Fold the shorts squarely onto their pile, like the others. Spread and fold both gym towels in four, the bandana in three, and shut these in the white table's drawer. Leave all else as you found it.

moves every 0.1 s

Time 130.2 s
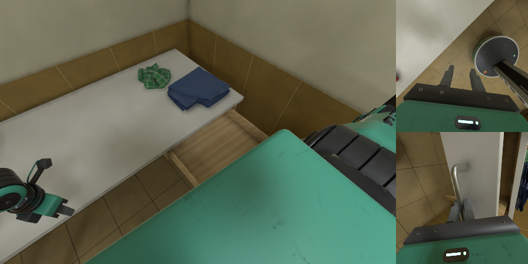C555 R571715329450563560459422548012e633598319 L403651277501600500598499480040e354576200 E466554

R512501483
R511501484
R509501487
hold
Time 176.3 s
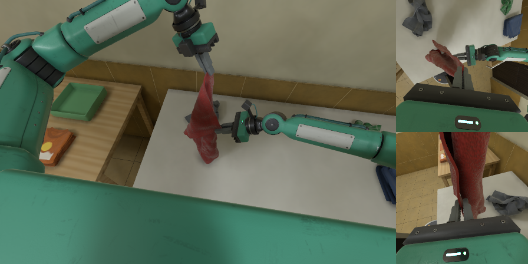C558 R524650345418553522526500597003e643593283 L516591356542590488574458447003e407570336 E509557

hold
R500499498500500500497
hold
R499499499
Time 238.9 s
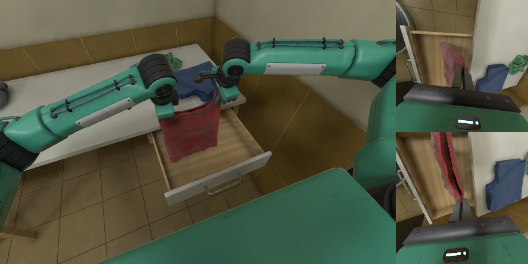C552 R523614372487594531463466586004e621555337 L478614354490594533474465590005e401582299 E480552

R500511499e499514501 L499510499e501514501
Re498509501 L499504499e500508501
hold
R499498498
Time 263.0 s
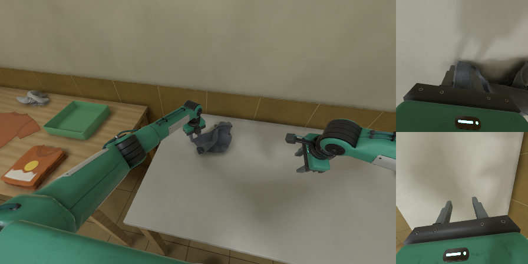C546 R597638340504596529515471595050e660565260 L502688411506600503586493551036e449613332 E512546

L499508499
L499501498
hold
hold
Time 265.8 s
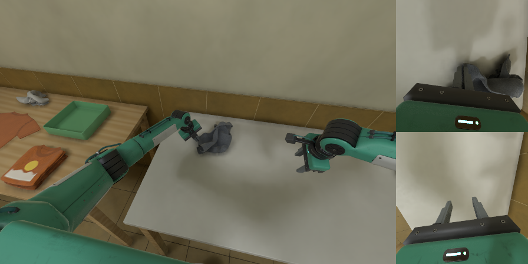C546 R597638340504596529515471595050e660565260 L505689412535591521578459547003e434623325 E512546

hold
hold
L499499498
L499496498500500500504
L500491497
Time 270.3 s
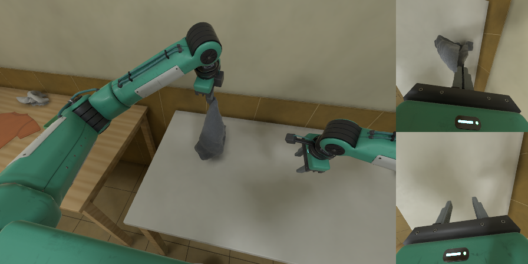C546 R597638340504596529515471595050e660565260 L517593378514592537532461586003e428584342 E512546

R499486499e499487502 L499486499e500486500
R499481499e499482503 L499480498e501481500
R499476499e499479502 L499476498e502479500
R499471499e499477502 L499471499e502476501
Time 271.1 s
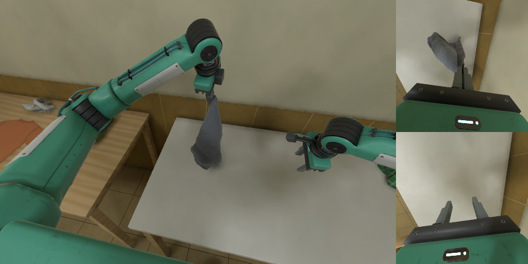C546 R597636340504596529515471595050e660565260 L517591377514592537532461586003e428583342 E512546

R499478499e499480502 L499478499e501480500
R499479499e499480502 L499479498e501480500
R499479499e499480502 L499479498e500480500
R499479499e499480502 L498479499e501480500
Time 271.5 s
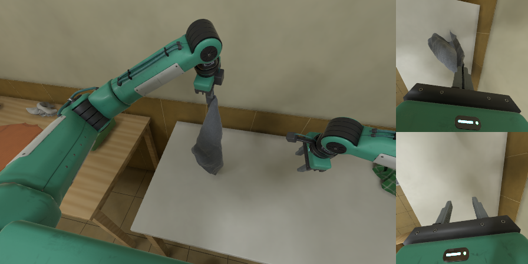C546 R597636340504596529515471595050e660565260 L517591377514592537532461586003e428583342 E512546

R499478499e499480502 L498477499e501479500
R499477499e499479502 L499477499e501478500
R499478499e499478503 L499478499e501478500
R499482499e499480503 L499482499e500481500
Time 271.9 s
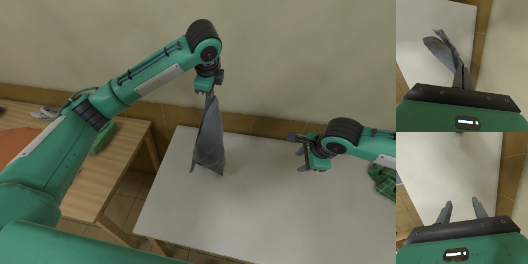C546 R597636340504596529515471595050e660565260 L517592377514592537532461586003e428583342 E512546

R498488499e499485503 L498488499e499486499
R498494499 L498494499
hold
hold
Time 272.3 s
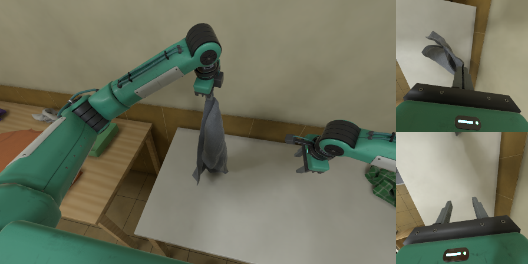C546 R597638340504596529515471595050e660566260 L517593377514592537532461586003e427584342 E512546

hold
L499498498
hold
hold
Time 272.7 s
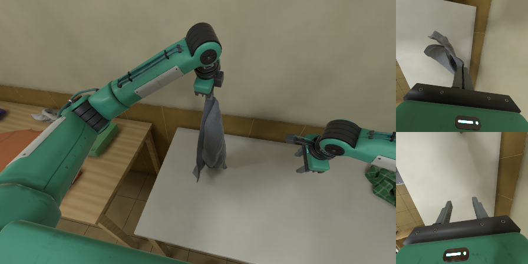C546 R597638340504596529515471595050e660566260 L517593377514592537532461586003e427584342 E512546

hold
hold
hold
hold
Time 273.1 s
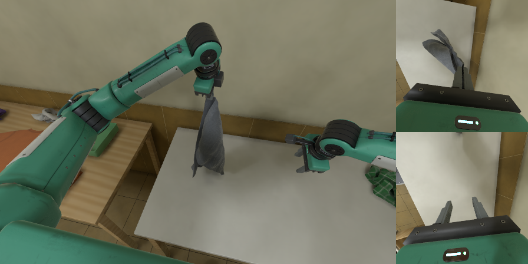C546 R597638340504596529515471595050e660565260 L517593377514592537532461586003e427584342 E512546

hold
hold
hold
hold
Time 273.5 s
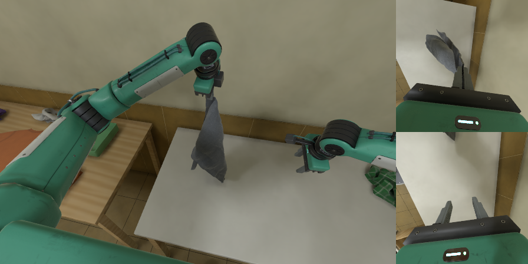C546 R597638340504596529515471595050e660565260 L517593377514592537532461586003e427584342 E512546

hold
hold
hold
hold
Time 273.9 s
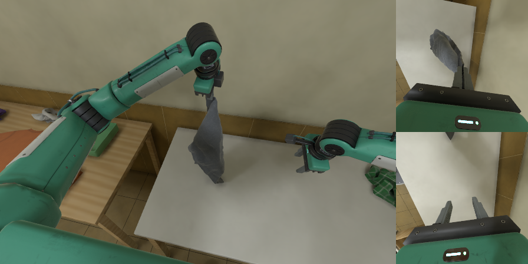C546 R597638340504596529515471595050e660565260 L517593377514592537532461586003e427584342 E512546

hold
hold
hold
hold
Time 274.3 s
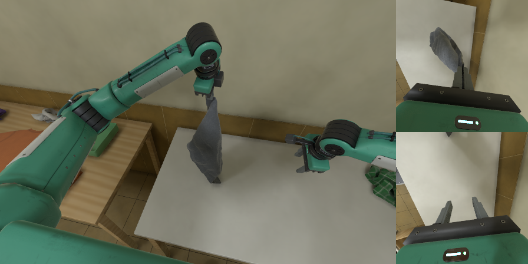C546 R597638340504596529515471595050e660565260 L517593377514592537532461586003e427584342 E512546

hold
hold
hold
hold
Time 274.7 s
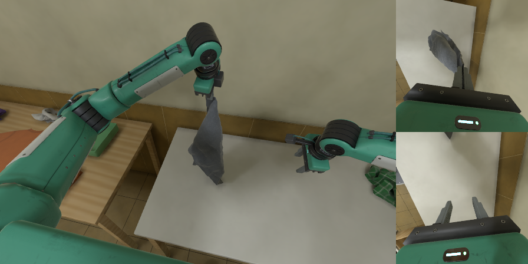C546 R597638340504596529515471595050e660565260 L517593377514592537532461586003e427584342 E512546

hold
hold
hold
hold
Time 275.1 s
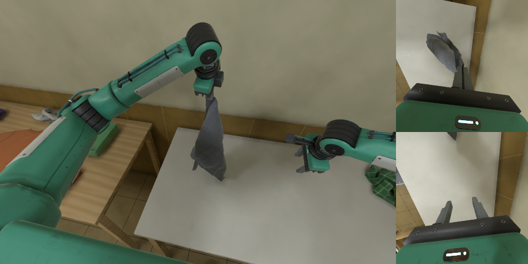C546 R597638340504596529515471595050e660565260 L517593377514592537532461586003e427584342 E512546

hold
hold
hold
hold
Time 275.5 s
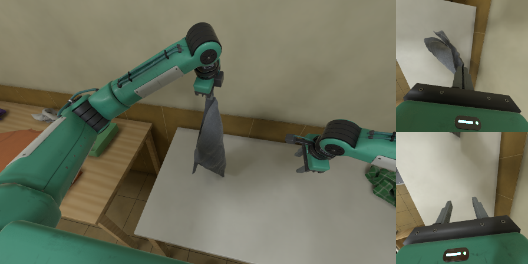C546 R597638340504596529515471595050e660565260 L517593377514592537532461586003e427584342 E512546

hold
hold
hold
hold
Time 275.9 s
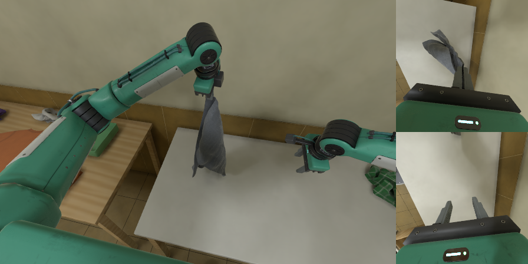C546 R597638340504596529515471595050e660565260 L517593377514592537532461586003e427584342 E512546

hold
hold
hold
hold
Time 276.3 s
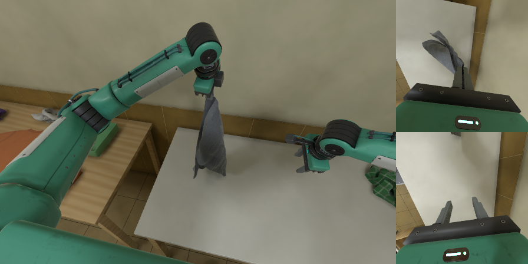C546 R597638340504596529515471595050e660565260 L517593377514592537532461586003e427584342 E512546

hold
hold
hold
hold
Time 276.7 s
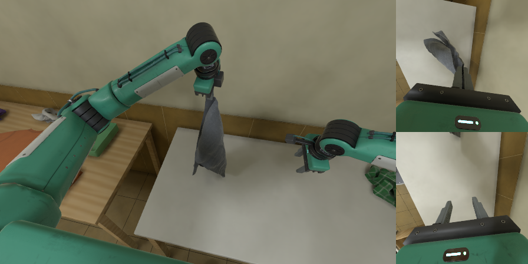C546 R597638340504596529515471595050e660565260 L517593377514592537532461586003e427584342 E512546

hold
hold
hold
hold
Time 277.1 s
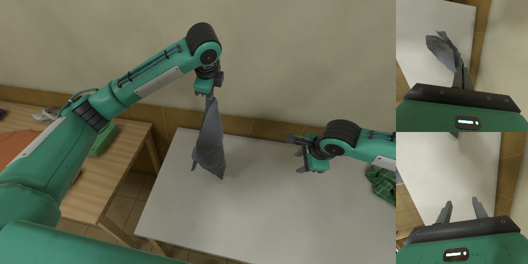C546 R597638340504596529515471595050e660565260 L517593377514592537532461586003e427584342 E512546

hold
hold
hold
hold
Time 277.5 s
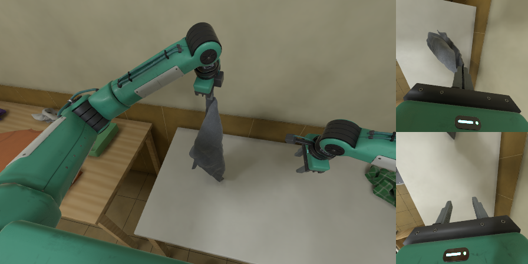C546 R597638340504596529515471595050e660565260 L517593377514592537532461586003e427584342 E512546

hold
hold
hold
hold
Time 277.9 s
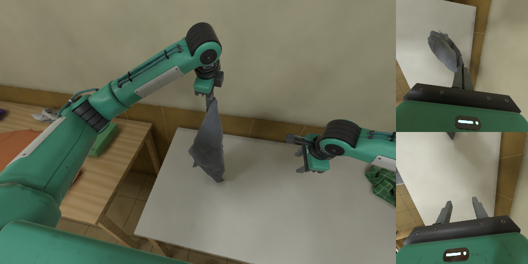C546 R597638340504596529515471595050e660565260 L517593377514592537532461586003e427584342 E512546

hold
hold
hold
hold
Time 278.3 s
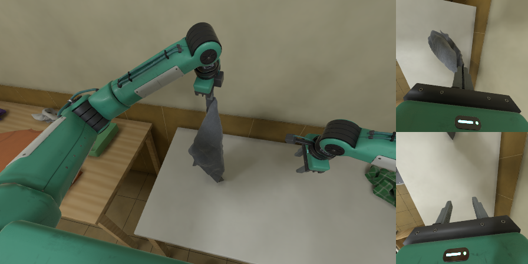C546 R597638340504596529515471595050e660565260 L517593377514592537532461586003e427584342 E512546

hold
hold
hold
hold
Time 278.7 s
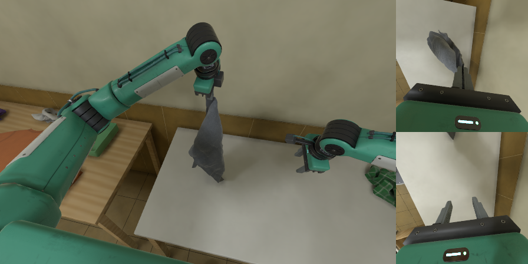C546 R597638340504596529515471595050e660565260 L517593377514592537532461586003e427584342 E512546

hold
hold
hold
hold
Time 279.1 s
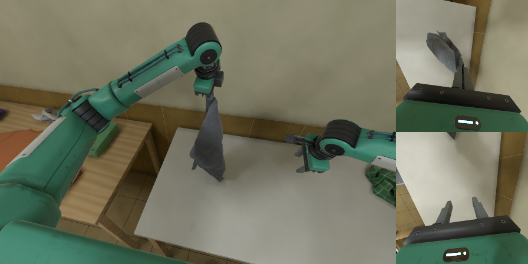C546 R597638340504596529515471595050e660565260 L517593377514592537532461586003e427584342 E512546

hold
hold
hold
hold
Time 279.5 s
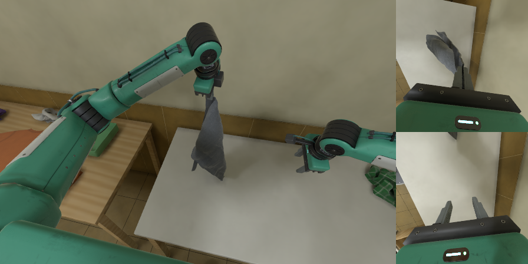C546 R597638340504596529515471595050e660565260 L517593377514592537532461586003e427584342 E512546

hold
hold
hold
hold
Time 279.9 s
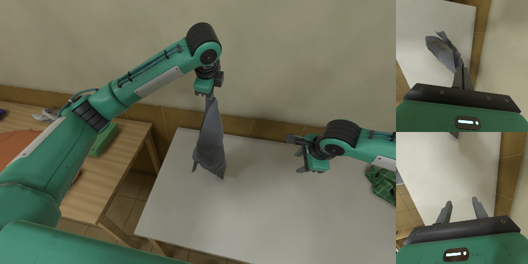C546 R597638340504596529515471595050e660565260 L517593377514592537532461586003e427584342 E512546

hold
hold
hold
hold
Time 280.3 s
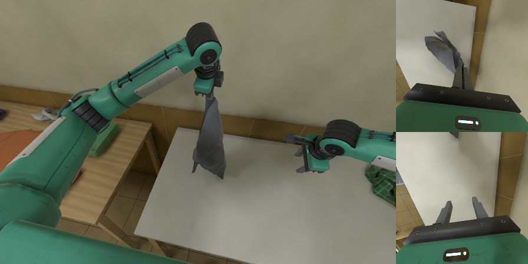C546 R597638340504596529515471595050e660565260 L517593377514592537532461586003e427584342 E512546

hold
hold
R499499499500500501500
R498500500 L499498499500499501500
R497500501500500503500 L499498499501499502500e502493502
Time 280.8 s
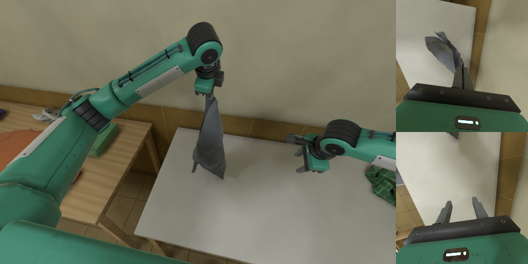C546 R597638340503596529515471595050e660566260 L517593377512592537532461587003e428584342 E512546

R496501502500499505500 L498497499501498502500e500491502
R496502503500499506500 L498496498501497503500e502487503
R494503503499499507500 L498497498502497504500e503486503
R493503504499499508500 L498496499502497504500e503485503
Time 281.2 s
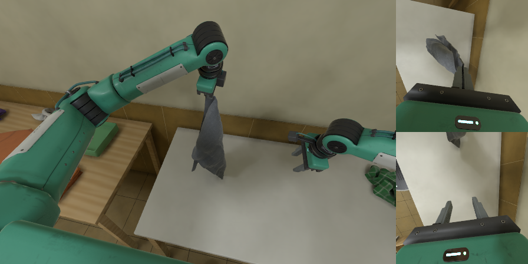C546 R595640342493596528516474595050e660567259 L517592377506592539531461587003e428578343 E512546

R492503505500499509500 L497496499502496505500e505485503
R492503505500499510500 L497496499502496505500e507485503
R493503504499499510500 L498496498502496505500e507483503
R493503504499499510500 L498496498502496505500e505486502
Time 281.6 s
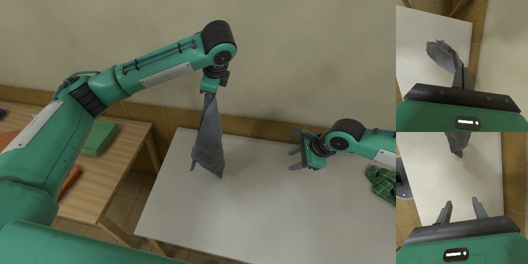C546 R592641344478594526519478596050e660569258 L516591377496591542529461587003e430571344 E512546

R492503505500499510500 L497496499502496505500e507486502
R491503504500499510500 L497497499502496505500e508484502
R492503504499499509500 L498497499502496505500
R492502504499499509500 L498496499502496505500e507485502
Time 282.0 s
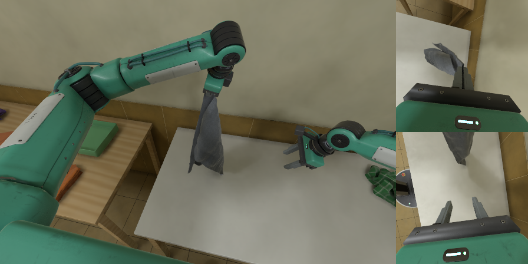C546 R589643347464590525520482596050e660571258 L516590377486589544527460588003e433565345 E512546

R492504504499499510500 L497497499502496505500e507484501
R492503504500499510500 L497496499502496505500e508486501
R492503503500499509500e497507504 L498497499502496505500e508486500
R492503503499500509500e497513504 L498498498502496505500
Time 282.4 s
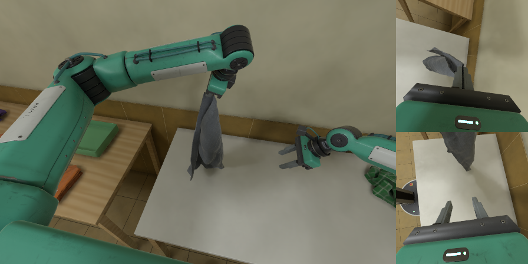C546 R586646349451584523521486597050e660574258 L515590378476586546525460588003e436558345 E512546

R491503503499499510500e497514503 L498497499502496505500e508488499
R492502504500499510500 L498496500502496504500e510485500
R492503504500499509500 L497497499502496505500e508485499
R491503503500499509500 L497497498502496505500
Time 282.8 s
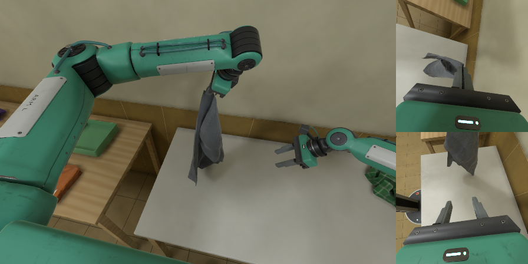C546 R583647351439576522522490597050e659579259 L515588378467582547523459588003e439551345 E512546

R491503502499499510500 L498497498502496505500e511488499
R491502503499499510500 L498497499502496505500
R491503503499499510500 L498497499502496505500e511491499
R491503503499499509500 L497498499502496505500e510488498
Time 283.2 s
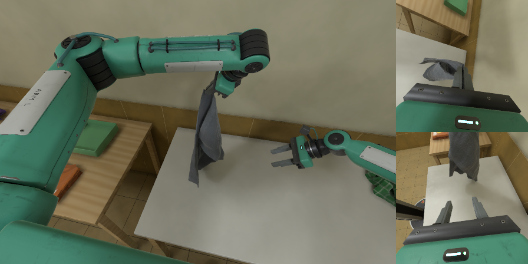C546 R580649352428566519522495598050e657585260 L514587378458578547521458588003e443547345 E512546

R491502503500499509500 L498497499502496505500e512487498
R491503502500500509500 L498498498502497504500e512488498
R493502502500500508500 L498498498502497504500e510487497
R494501501500499506500 L498498498501497503500
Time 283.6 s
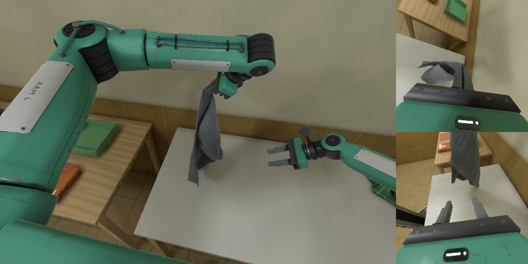C546 R577650354420556518521498598050e655591261 L514587378450573547519457588003e448541344 E512546

R494501501499499505500 L498497499501498502500e508492498
R495501500499500503500 L498498499501499502500e506492498
R497499500500500502500 L498499499e505492498
hold
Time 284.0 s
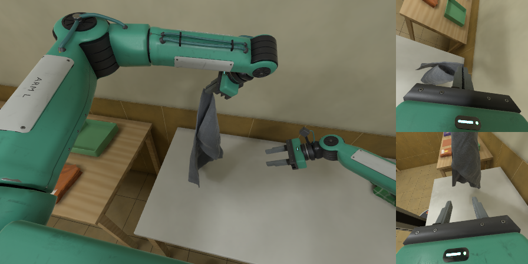C546 R575651354417553517520500598050e654594261 L514587378448571547519456588003e450537343 E512546

hold
hold
L498499499500499500500
hold
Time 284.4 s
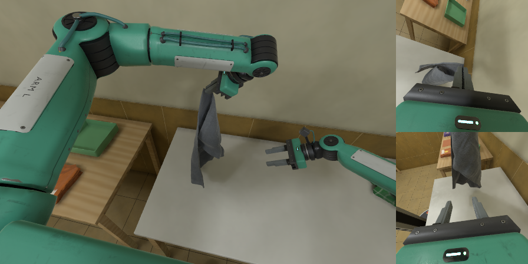C546 R575651354417553517520500598050e654594261 L514587378448572546518457588003e450537343 E512546

hold
hold
hold
hold
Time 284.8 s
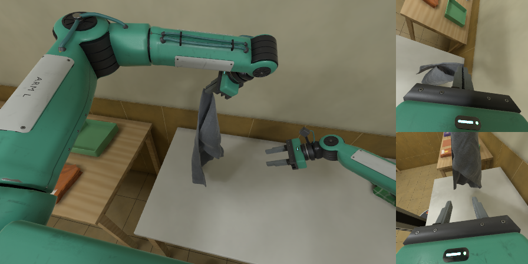C546 R575651354417553517520500598050e654594261 L514587378448572546518457588003e450537343 E512546

hold
hold
hold
hold
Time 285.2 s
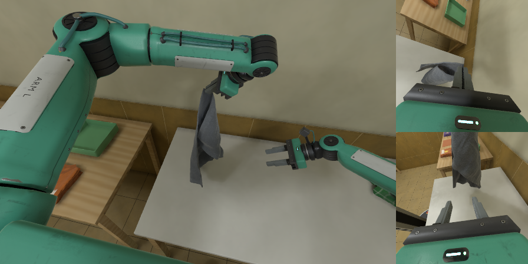C546 R575651354417553517521500598050e654594261 L514587378448572546519457588003e450537343 E512546

hold
hold
hold
hold
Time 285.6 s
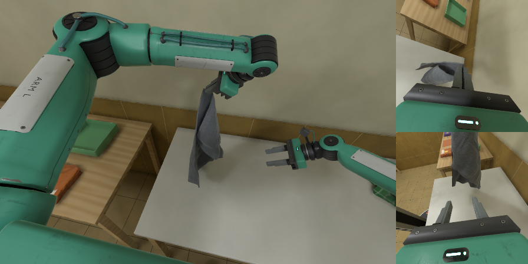C546 R575651354417553517521500598050e654594261 L514587378448572546519457588003e450537343 E512546

hold
hold
hold
hold
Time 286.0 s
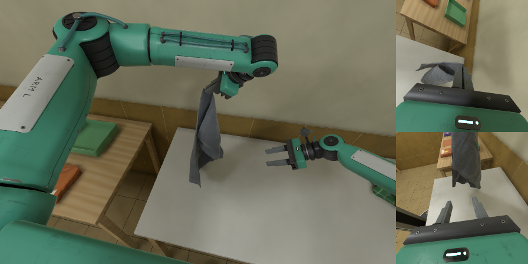C546 R575651354417553517521500598050e654594261 L514587378448572546519457588003e450537343 E512546

hold
hold
hold
hold
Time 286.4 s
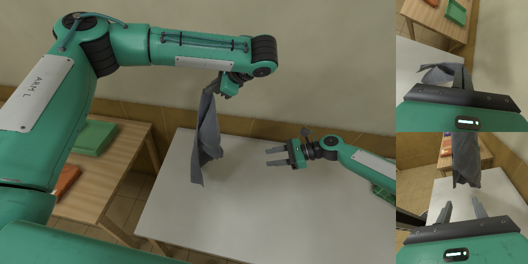C546 R575651354417553517520500598050e654594261 L514587378448572546519457588003e450537343 E512546

hold
hold
hold
hold
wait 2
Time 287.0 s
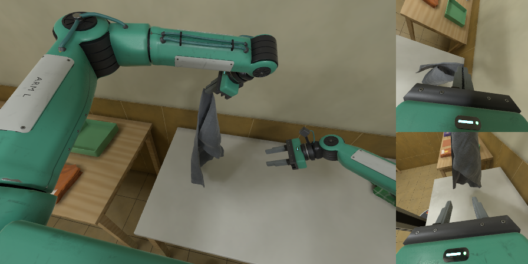C546 R575651354417553517520500598050e654594261 L514587378448572546519457588003e450537343 E512546

hold
hold
hold
hold
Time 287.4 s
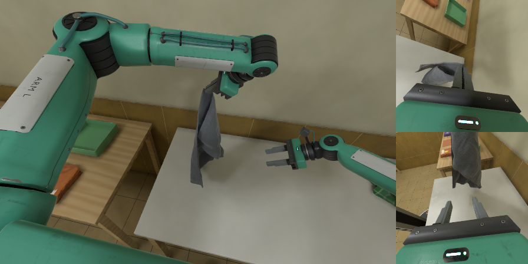C546 R575651354417553517521500598050e654594261 L514587378448572546519457588003e450537343 E512546

hold
hold
hold
hold
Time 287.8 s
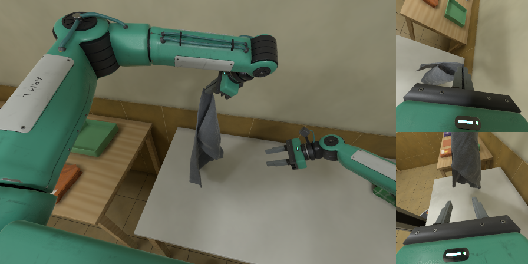C546 R575651354417553517521500598050e654594261 L514587378448572546519457588003e450537343 E512546

hold
hold
hold
hold
R498500498500501499494
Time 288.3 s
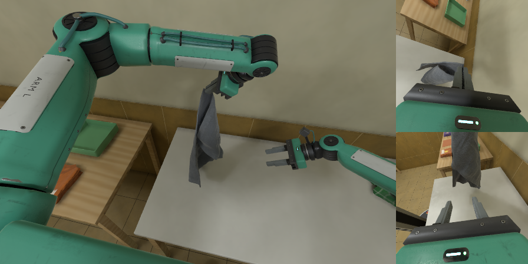C546 R575651354417553518521500598050e654594261 L514587378448572546519457588003e450537343 E512546

R498501496500502499500
R499501494499504499500
R499502493498505498500
R498503491498507497500
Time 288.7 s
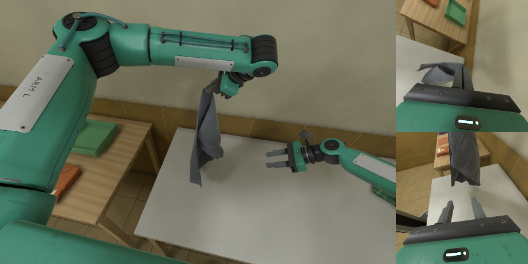C546 R575652352420555522527501596044e655593259 L514587378448572546519457588003e450537343 E512546

R497505489498509496500
R496507487497510495497
R494508487496512494497
R492508486496513494500
